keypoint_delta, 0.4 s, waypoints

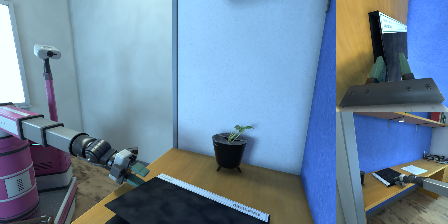R -89 327 512, 87 36 -34, 37 -93 -3, 33. Camera 1128, 0 20 98, 100 1 0

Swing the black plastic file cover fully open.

R500470501508491509509507544
